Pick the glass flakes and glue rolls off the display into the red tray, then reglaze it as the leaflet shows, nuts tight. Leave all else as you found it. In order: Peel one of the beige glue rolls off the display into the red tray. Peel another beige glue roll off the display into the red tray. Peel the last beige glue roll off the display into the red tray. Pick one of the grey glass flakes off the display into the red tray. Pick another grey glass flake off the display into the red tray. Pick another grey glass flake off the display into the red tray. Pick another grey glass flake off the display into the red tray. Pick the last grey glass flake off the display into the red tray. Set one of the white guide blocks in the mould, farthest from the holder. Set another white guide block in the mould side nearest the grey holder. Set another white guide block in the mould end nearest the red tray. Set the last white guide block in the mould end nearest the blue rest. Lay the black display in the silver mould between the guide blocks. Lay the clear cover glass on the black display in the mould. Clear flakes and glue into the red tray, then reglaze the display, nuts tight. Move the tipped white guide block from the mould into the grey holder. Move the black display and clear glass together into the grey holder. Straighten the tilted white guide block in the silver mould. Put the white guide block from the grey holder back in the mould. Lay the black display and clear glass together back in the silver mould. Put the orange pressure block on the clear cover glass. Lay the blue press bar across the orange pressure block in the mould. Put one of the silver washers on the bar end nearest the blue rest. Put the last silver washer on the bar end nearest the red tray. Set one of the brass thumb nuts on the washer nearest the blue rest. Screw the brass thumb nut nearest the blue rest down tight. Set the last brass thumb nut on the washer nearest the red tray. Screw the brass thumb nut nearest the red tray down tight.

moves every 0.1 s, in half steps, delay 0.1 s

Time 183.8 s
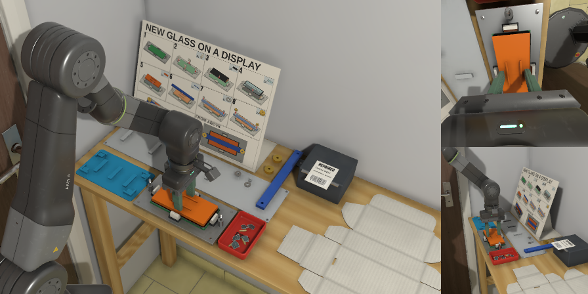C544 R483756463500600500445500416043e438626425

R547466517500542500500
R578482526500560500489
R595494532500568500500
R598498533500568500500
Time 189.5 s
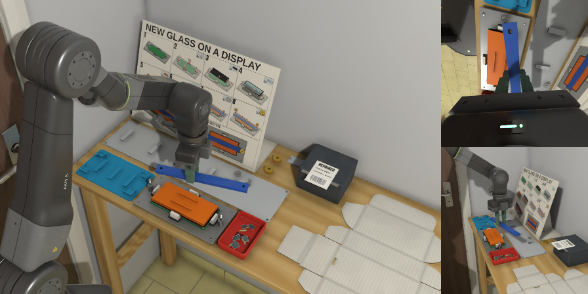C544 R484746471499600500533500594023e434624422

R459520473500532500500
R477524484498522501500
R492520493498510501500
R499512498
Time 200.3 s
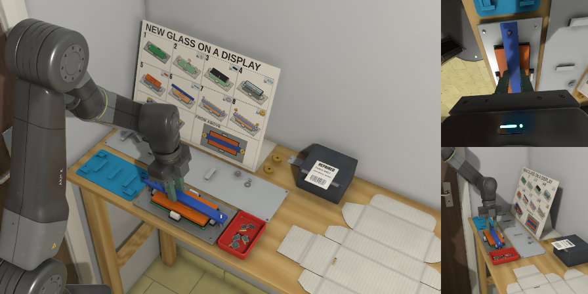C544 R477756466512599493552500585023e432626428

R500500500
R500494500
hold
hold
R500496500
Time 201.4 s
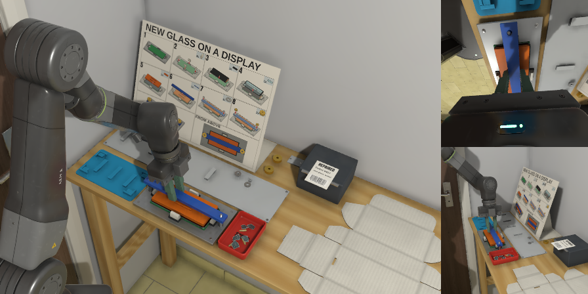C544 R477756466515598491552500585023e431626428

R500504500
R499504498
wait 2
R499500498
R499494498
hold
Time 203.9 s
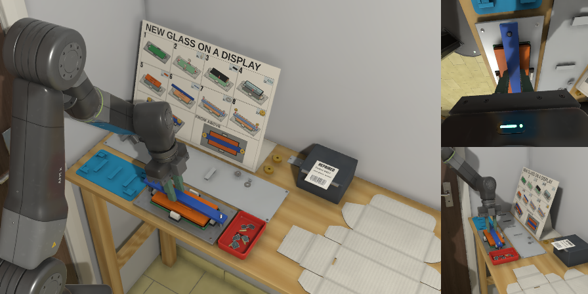C544 R477756466519598489552500585023e431626429

hold
hold
R497494499499500498500
R497492499498500497500
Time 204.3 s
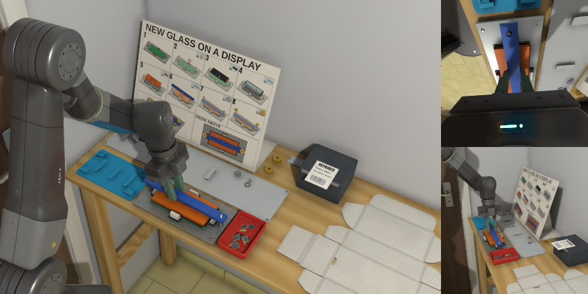C544 R477755466519597489552500585023e430626429

hold
hold
hold
R498496497501500497500
hold
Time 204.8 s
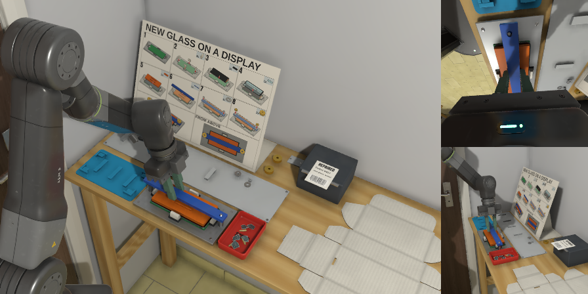C544 R477755466520597488552500585023e430626428

hold
hold
R499500498499498498500
hold
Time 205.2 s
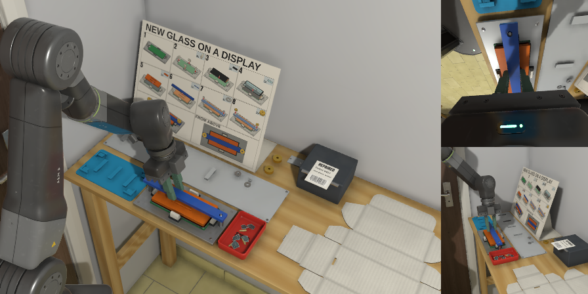C544 R477755466521597488552499586023e430626428

R498502497499500498500
hold
R499500498499500498500
R499502498
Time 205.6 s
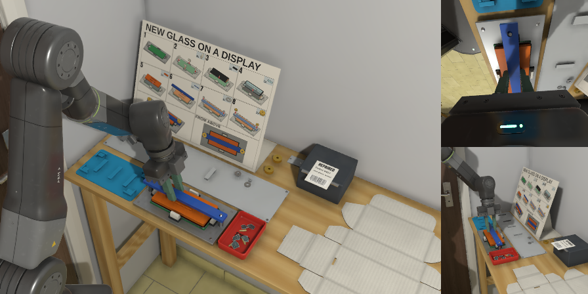C544 R477755466522597488552499586023e430626429

R499502498498500497500
R499504498
hold
hold
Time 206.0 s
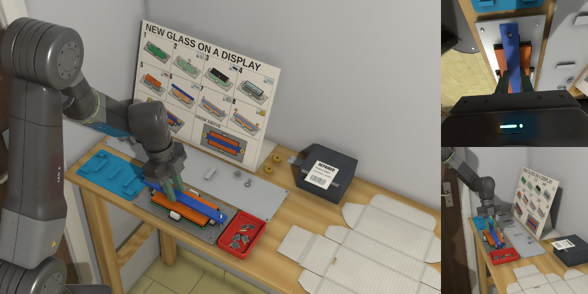C544 R477756466523596487552499586023e430626430

hold
R500500500
hold
hold
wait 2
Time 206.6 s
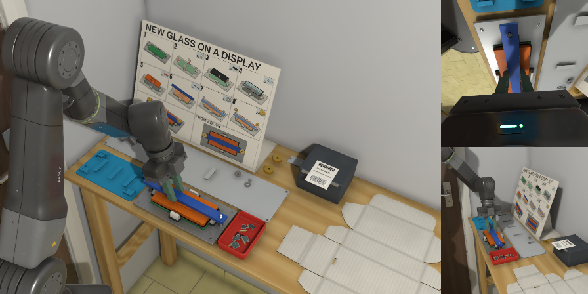C544 R477756466524596487552499586023e430627430

hold
R500498500507500508500
R500500500512500516500
R499500498512500521500
R497502499513500522500
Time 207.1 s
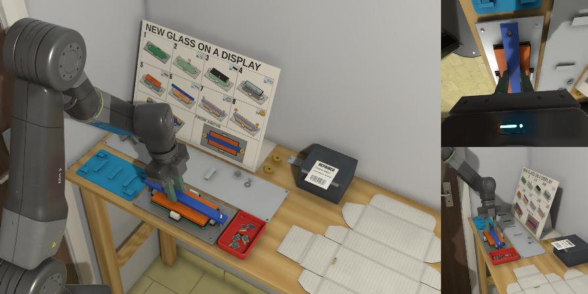C544 R478756466514599493552499586024e432626428

R497502499513500522500
R499500498512500521500
R499500498508500514500
R500502500503500505510
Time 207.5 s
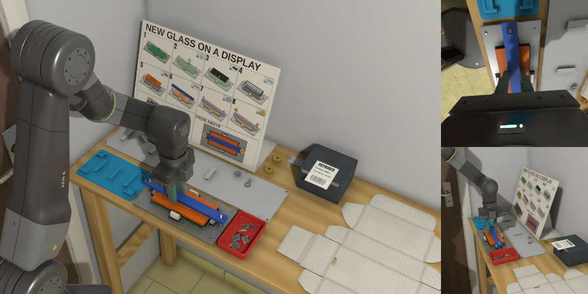C544 R477757466500600501552499585023e435626426

R499502498500500500508
R499500498
hold
hold
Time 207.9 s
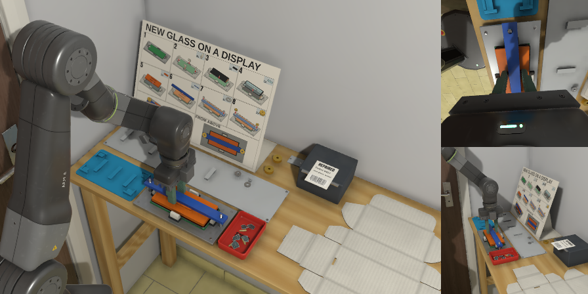C544 R478757466501600501552499585031e435626426

hold
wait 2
R500480500500492500500
R507462505500482500494
R534464522500464500500
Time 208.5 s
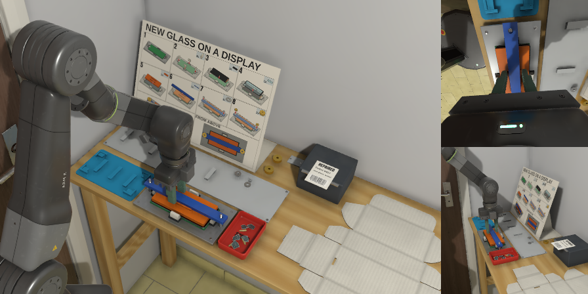C544 R478754467500600501548499588031e434625424

R561476541500444500500
R579490551500434500500
R582496554500432500500
R581500552500432500500
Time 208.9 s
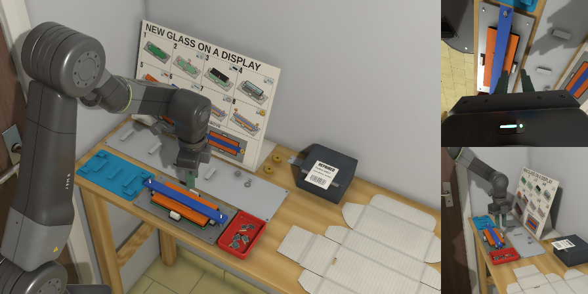C544 R492750476499600501508499600025e443630430

R581500552500432500500
R581504552499430498500
R578510550501432497500
R555526535502444499500
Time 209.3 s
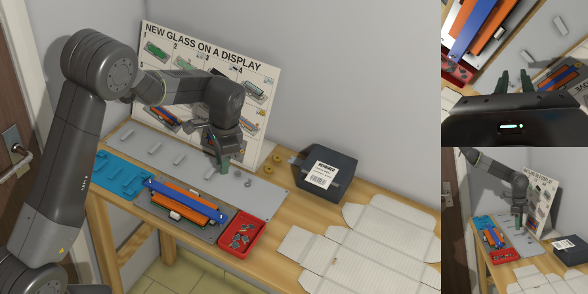C544 R510751488499600500457500590025e454640440

R530536520500456500500
R512524509502476499500
R501506502502492499500
hold
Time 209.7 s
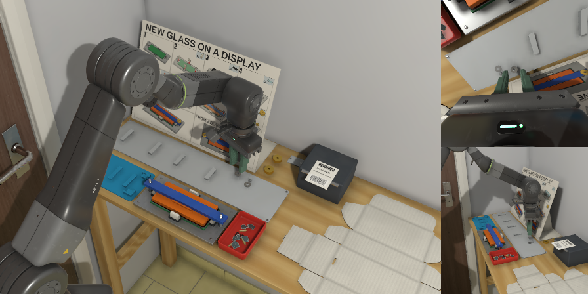C544 R517757492499600500434499576025e458645443

hold
R499512498
R498524497
R498526497499502498500
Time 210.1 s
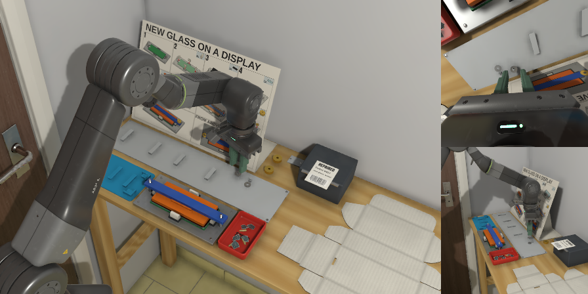C544 R517759492499600500434500575025e459646444

R498522497
R498514497
R499504498
hold
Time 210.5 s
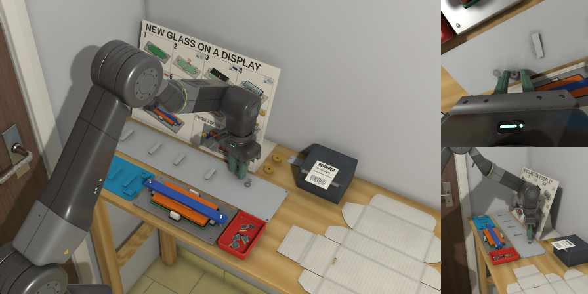C544 R517763492500600499435500576025e459648445

R499498498502500499488
hold
hold
hold
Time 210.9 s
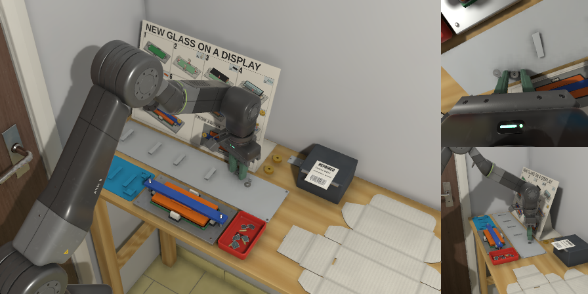C544 R517763492500600500435500576025e459648445

hold
hold
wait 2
R497486499500498500500
R496470498500496500500
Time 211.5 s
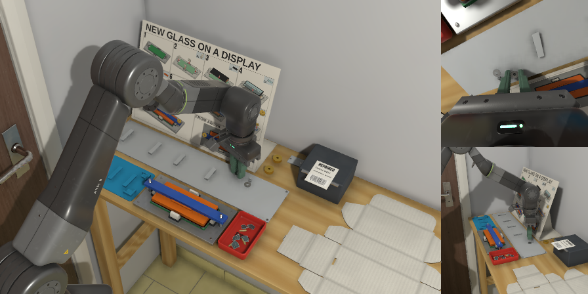C544 R517763492500600500435500576016e459647445

R486444496500490500500
R473426493500482500500
R450428485500478500500
R430438479500476500500
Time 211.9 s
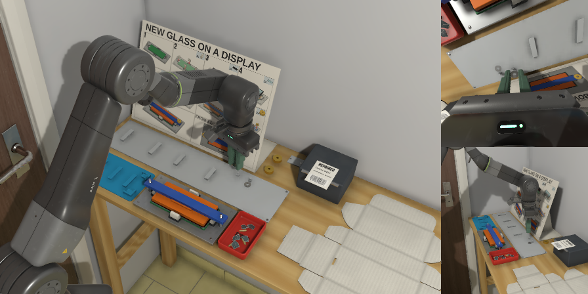C544 R513750491500600500427500569016e452639439

R414454476500476500500
R407470476500476500500
R404484475500476500500
R403492473498476501500
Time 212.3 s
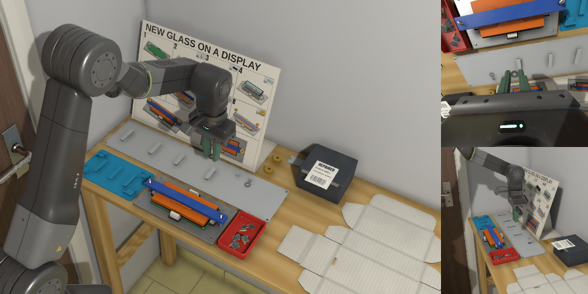C544 R494742486501600500416500554016e439629430

R402496471498476501500
R401498472500476500500
R402500474501478502500
R407504476501478502500
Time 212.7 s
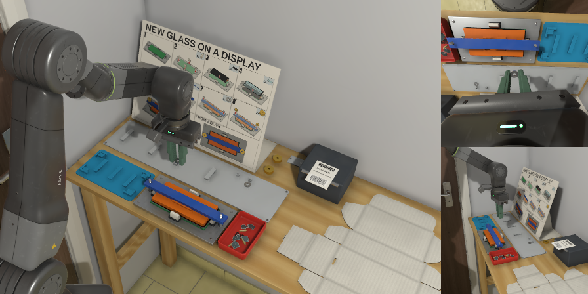C544 R472741480501600500408501538016e427623422

R433520481498482501500
R461532488498486501500
R484524496
hold
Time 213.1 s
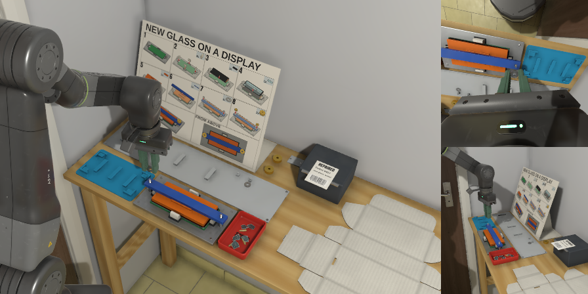C544 R460746477500600499403500526016e424622422

hold
hold
R499518498
R499534498
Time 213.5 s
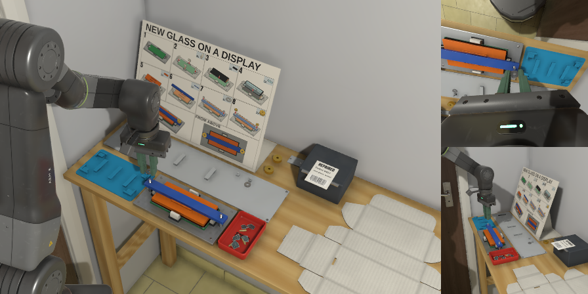C544 R460748477500600500403500526016e424623423

R499534498
R499526498503498501500
R499520498
R499516498500500500500
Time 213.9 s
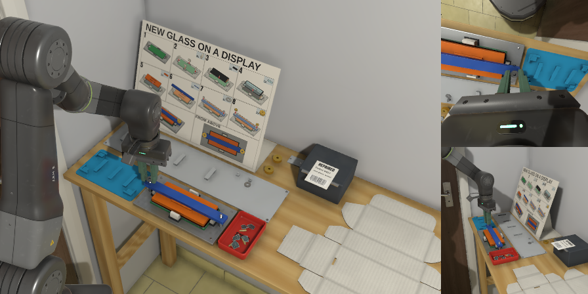C544 R460754477500600501403499525016e426625427

R499508498
hold
hold
hold
R499498498500500500509
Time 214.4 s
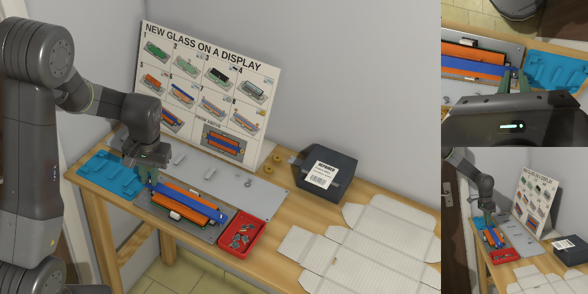C544 R460755477500600500403500526016e426625428

hold
hold
hold
R499496498
R499484498
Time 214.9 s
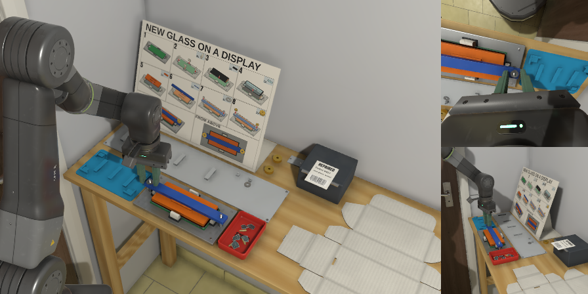C544 R460755477500600500403500526025e426625428

R504470500
R529464502500498500500
R559468505500496500500
R583480507500494500500
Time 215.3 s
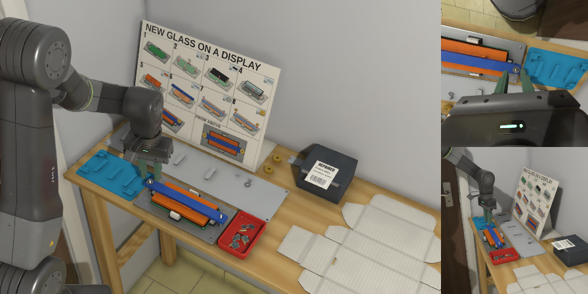C544 R464749477500600500403500525025e428624425

R593492508500494500500
R598500510502494499500
R598500510501494497500
R597498508499496498500
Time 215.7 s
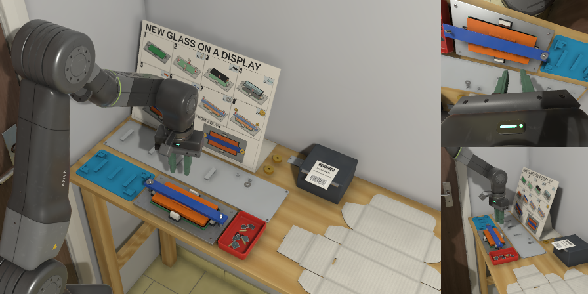C544 R485748480499600501402499520025e439629429

R596498509500496500500
R596500509500494500500
R596504509501494497500
R593516508501494497500
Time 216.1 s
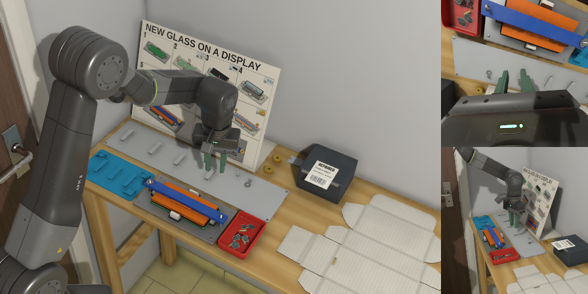C544 R507748482499600500401499516025e451636434

R583530507500494500500
R554542505500496500500
R527546503501498497500
R509528499501498497500
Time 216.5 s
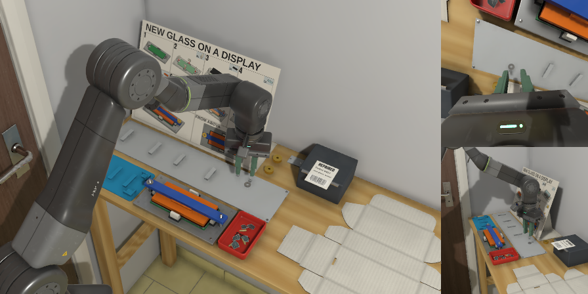C544 R522756484499600500401499512025e461644440

hold
hold
hold
hold
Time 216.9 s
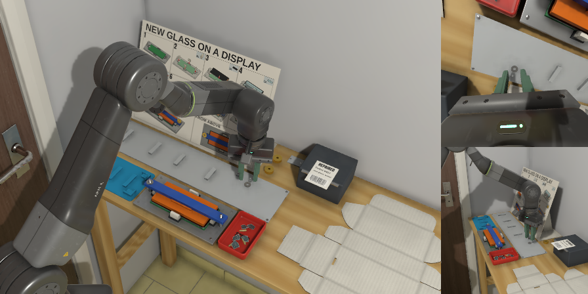C544 R523758484500600500401500512025e462645440

hold
R497510499
R499524498
R499528498
R499522498
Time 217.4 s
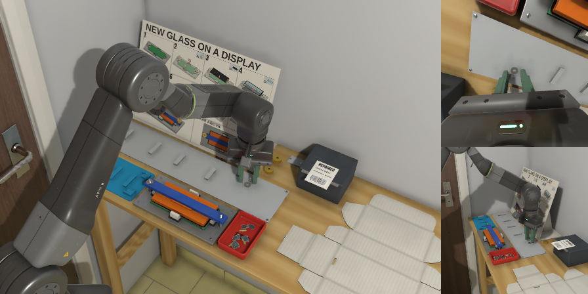C544 R523763484500600500401500512025e463647441

R497512499
R496506498
hold
hold
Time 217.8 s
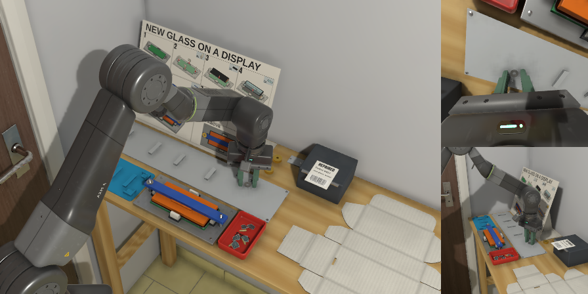C544 R523765484500600500401500512025e463648442

R499498498500500500489
hold
R499500498
hold
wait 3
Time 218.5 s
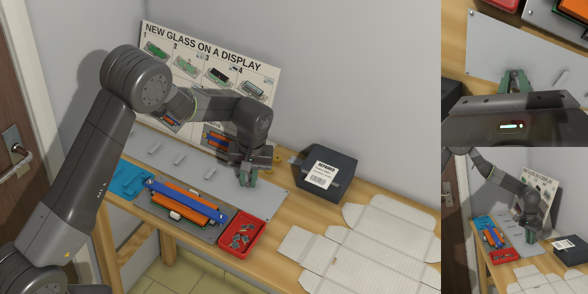C544 R523765484500600500401500512016e464648442

R496500498500500500497
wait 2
R497484499
R495466496500496500500
R490438487500488500500
R485420474500482500500
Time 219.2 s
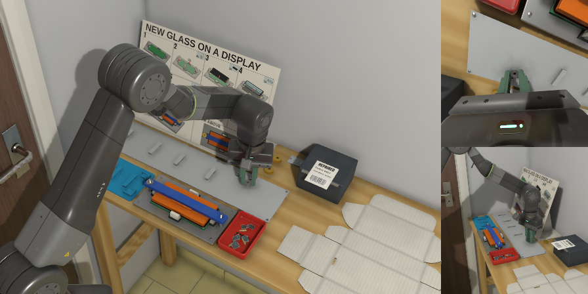C544 R523760483500600500400500509016e461644439

R476420451500480500500
R466432434500478500500
R457452419500478500500
R453468412500478500500
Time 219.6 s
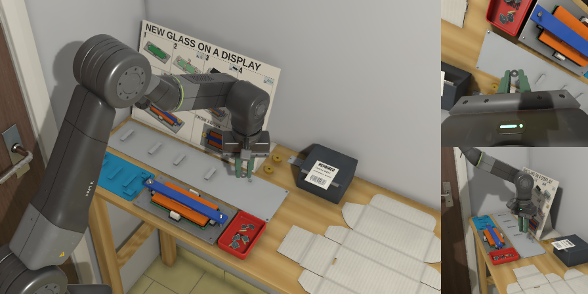C544 R517744472500600500400500493016e452632427

R450484406500476500500
R452496410500478500500
R463516433500482500500
R478532462498486501500
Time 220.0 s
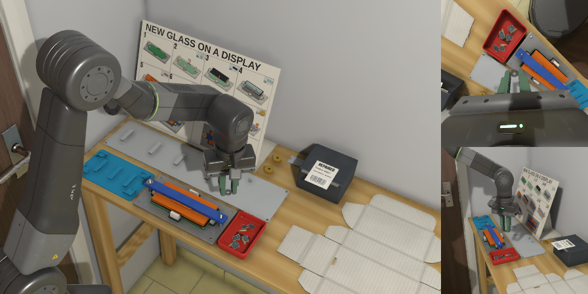C544 R507742453500600501403500477016e444625415

R490526483
hold
hold
hold
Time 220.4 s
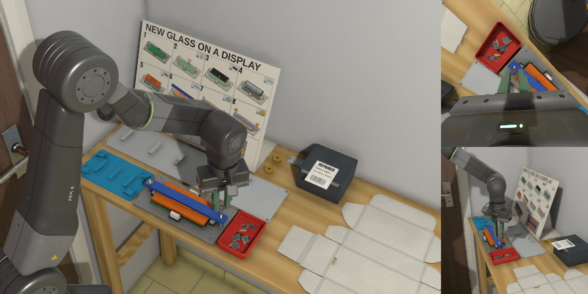C544 R505746449500600500404500473016e445625416

hold
R498518501
R498534501
R497534499
R497526499
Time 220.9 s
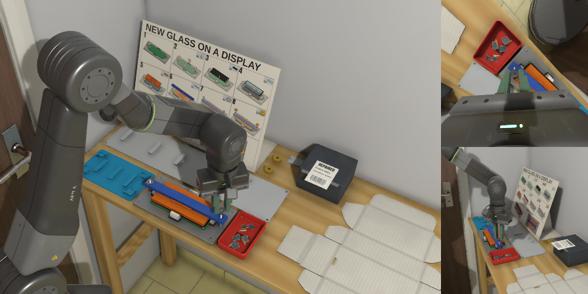C544 R505751450500600500404500473016e448627418

R497520499
R497516499
R497508499
hold
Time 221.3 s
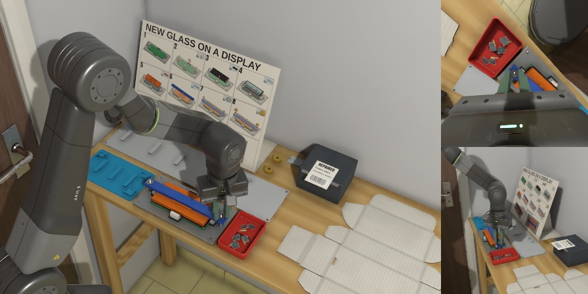C544 R505755449500600500404500473016e450628420

hold
R499498498502500499509
hold
hold
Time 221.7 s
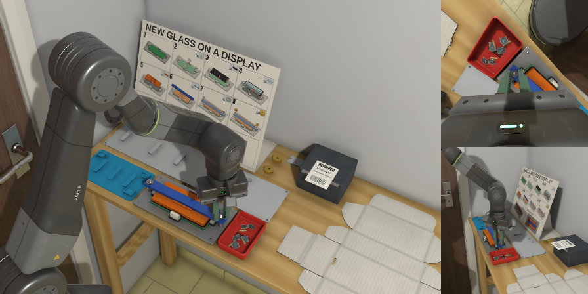C544 R505755449500600500404500473016e450628420

hold
R497496499
R498482501
R503468505501496502500
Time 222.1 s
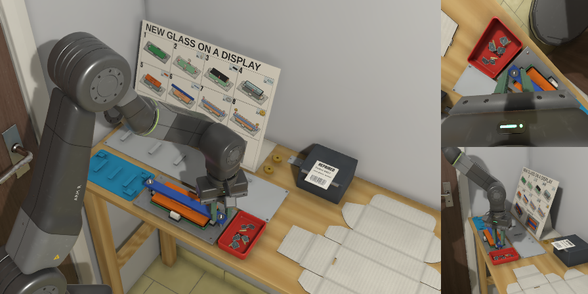C544 R505754450500600500404500473025e449628419

R521464525505490504500
R543468549510486506510
R558482568512484509500
R565494576513482511500
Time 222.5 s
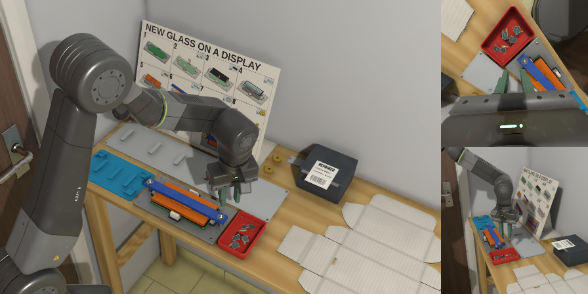C544 R513748459495600506407498463025e453630421

R567500579514482508500
R566500577516482507500
R564500578516482507500
R564502578517482506500
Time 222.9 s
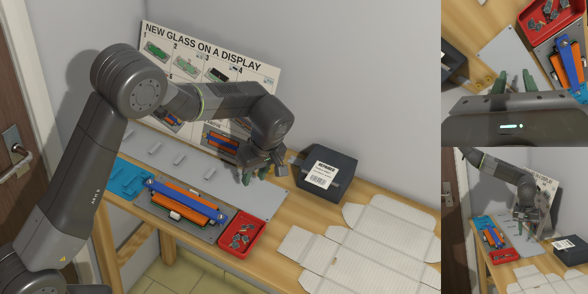C544 R529748477487598516413496450035e466642430

R560514579517484506500
R551530575516484504500
R529542557514486504500
R509544534511490503500
